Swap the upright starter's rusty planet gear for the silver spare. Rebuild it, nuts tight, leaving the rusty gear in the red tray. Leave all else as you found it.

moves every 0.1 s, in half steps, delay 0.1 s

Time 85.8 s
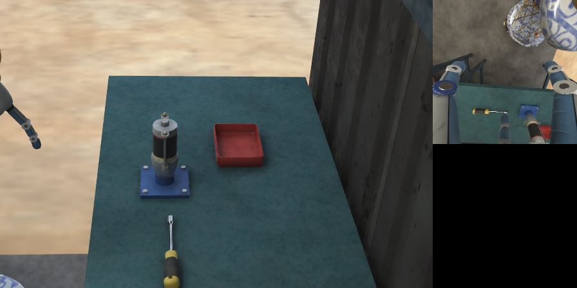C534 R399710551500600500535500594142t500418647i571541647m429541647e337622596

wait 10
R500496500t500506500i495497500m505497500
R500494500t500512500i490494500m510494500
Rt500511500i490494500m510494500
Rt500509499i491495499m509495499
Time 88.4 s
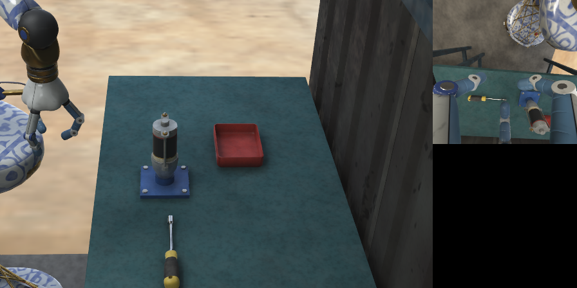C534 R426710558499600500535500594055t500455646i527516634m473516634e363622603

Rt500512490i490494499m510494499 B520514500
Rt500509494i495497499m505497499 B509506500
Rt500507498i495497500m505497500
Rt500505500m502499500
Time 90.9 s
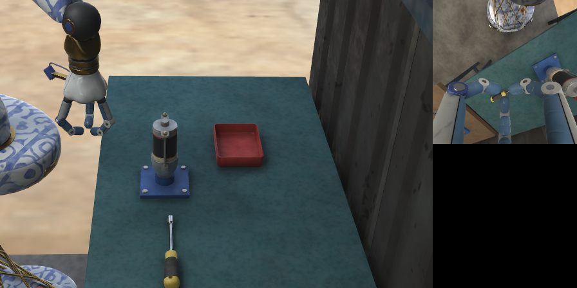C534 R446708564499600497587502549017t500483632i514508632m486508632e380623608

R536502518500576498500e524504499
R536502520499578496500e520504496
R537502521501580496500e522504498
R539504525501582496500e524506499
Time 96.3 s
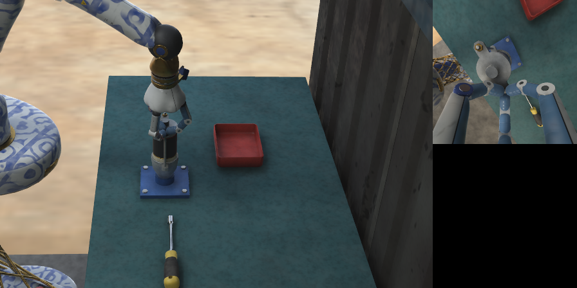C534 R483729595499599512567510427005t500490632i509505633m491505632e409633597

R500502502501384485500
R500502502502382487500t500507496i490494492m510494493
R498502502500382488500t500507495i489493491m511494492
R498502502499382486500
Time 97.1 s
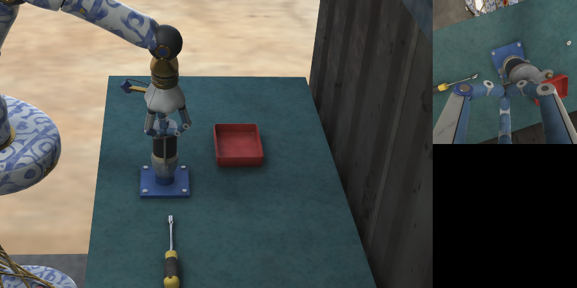C534 R483728595499599512559491580004t500490632i509506633m491505633e408636586

R498502502501384485500t500510493i486490487m515492487e497514464
R498502502501382485500i485490486m516491486
R498502500500382488500
R498502500500382488500t500512492i484490486m517491485
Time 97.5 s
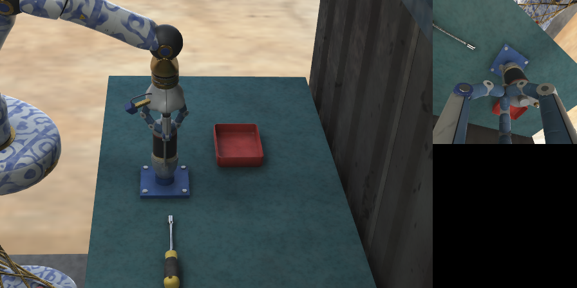C534 R483728595499599512474488596004t500490632i509506632m491505633e407638579

R498504500502382487500t500512491i484489485m518491484
R498504500502390487500t500513491i483489484m518490483
R498504500500432492500t500513490m519490482
R498504500t500514489i482489483m519490481
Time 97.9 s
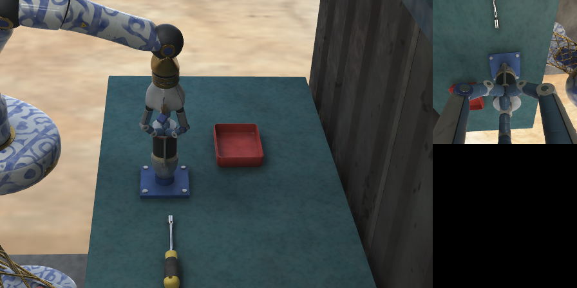C534 R483728595499599511409494542004t500490632i509505632m491505633e407642572

Ri482488482m520490480
R498504500500500500500
Rt500515488i481488481m521489479
hold
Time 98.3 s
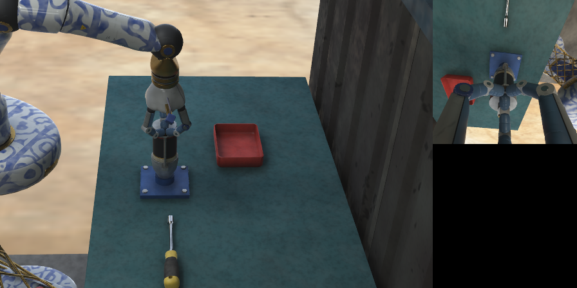C534 R483728595499599512405495532004t500490632i509505632m491505633e407643571

Rt500512491i485490487m517491485
Rt500504497i494496496m506497495
R498504500498510502500t500499500i501500500m499500500
R498502500499550506500t500498500i501501500m499501500
R498500500498592511500t500498500i502502500m498502500
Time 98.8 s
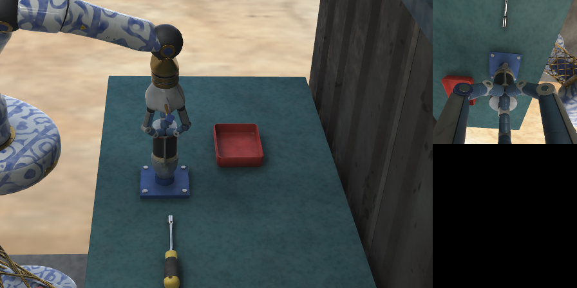C534 R483728595499599512406495534004t500490632i509505632m491505633e407643571

R500500500498614513500t500497500i503502500m497501500
R500500500499616515500i502501500m497501500
R500498500499616515500
R500498500498616513500
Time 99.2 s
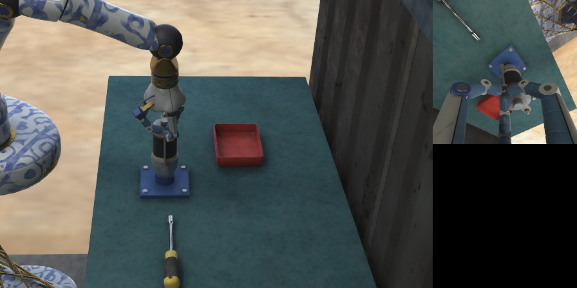C534 R483728595499599512466488593011t500486632i511507632m488506633e407639578

R500500500498616513500
R500500500501614514500i501500501
R500498500501614514500
R500498500499614515500e502494520
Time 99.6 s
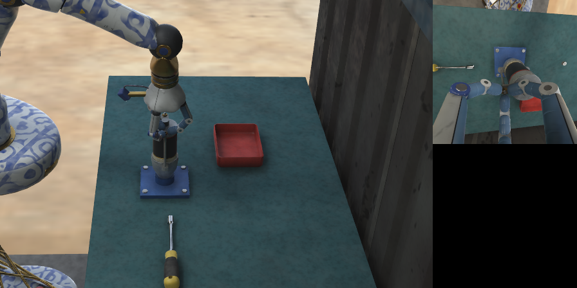C534 R483728595499599512550490586012t500486632i512507632m488507633e407636586

R500500500499616515500
R500500500498614513500
R500500500498614513500
R498500500500614512500
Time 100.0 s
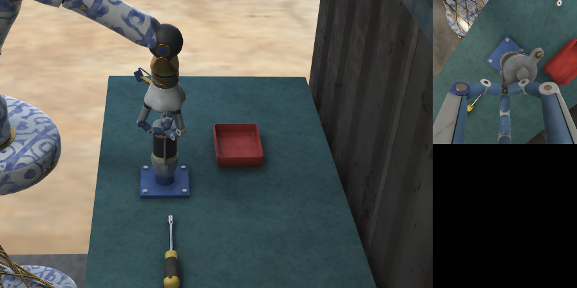C534 R483728595499599511596498527012t500486632i512507633m488507633e408634591

R500500500500614512500
R500498500499614515500
R500498500499614515500
R500500500500614512500
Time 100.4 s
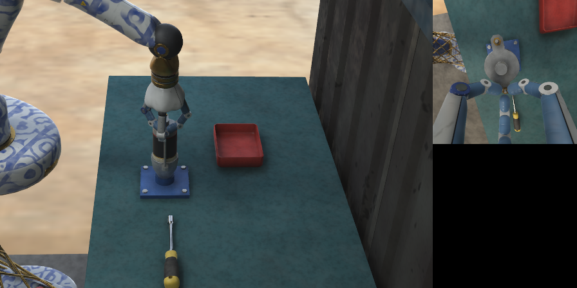C534 R483728595498599512576509436012t500486632i512507633m488507633e409634595

R500500500500616512500
R500500500499616515500
R500502500499616515500
R500504500498614513500
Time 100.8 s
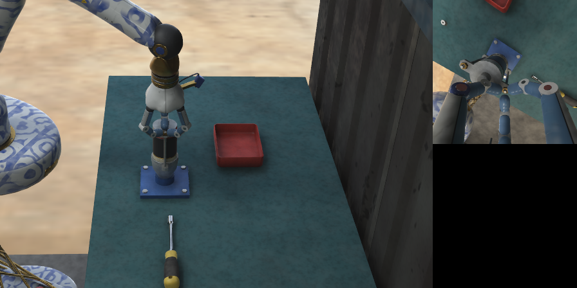C534 R483728595499599512499512401012t500486632i512507633m488507633e410633600

R500502500498614513500
R500500502500608512500
R500500500500566508500
hold
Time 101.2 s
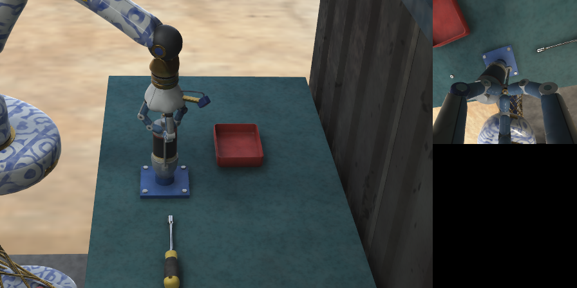C534 R483729595499599512427508432012t500486632i512507633m488507633e410633603

R500500500500504500500
R500500500500500500500
Rt500503500i497499500m503499500
Rt500505500i495498500m505498500
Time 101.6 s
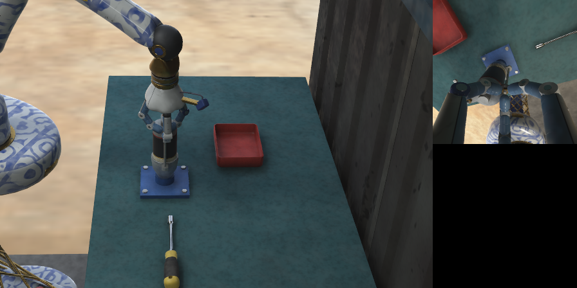C534 R483729595499599512425507435012t500486632i512507633m488507633e411633604

R498498500500498500500
Rt500505500i500500499m505497499
R498500500500498500500t500501499i497498497m502498498
Rt500503497i494496495m504498496
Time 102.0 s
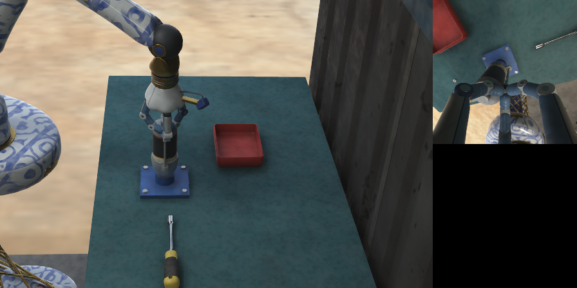C534 R483728595499599512425507434005t500490633i510506633m492505633e411633604

R500502500500490498500
R500502500501452494500
R500502500500412490500i493496496m504498497e496500480
R500500500500392488500
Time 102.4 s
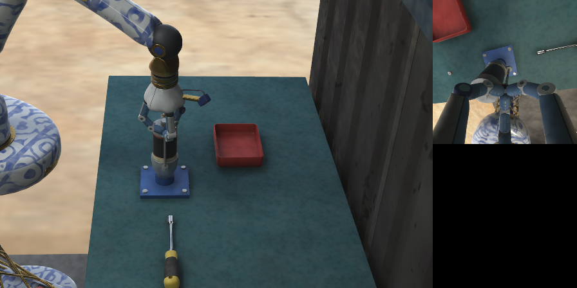C534 R483729595499599512444509418005t500490632i510505632m492505632e410633603

R500500500501386485500t500504497i492496495m506497496
R500502502502386487500t500505496i491495494
R500502502500386488500t500506496m508497495
R500502502499384486500i490494493m508496495
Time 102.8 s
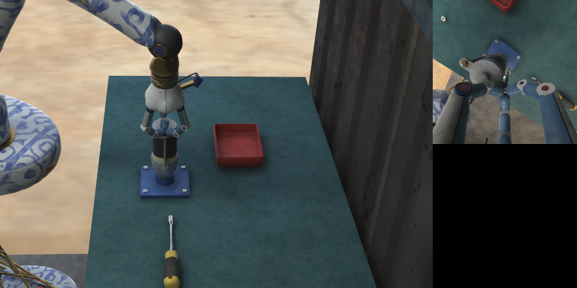C534 R483728595499599512526511404005t500490632i510506633m491505632e409633599

R498502502501384485500i490494492m509496494
R500502502502384487500t500507495i489493491m510495493
R500502502502384487500
R498502502502384487500
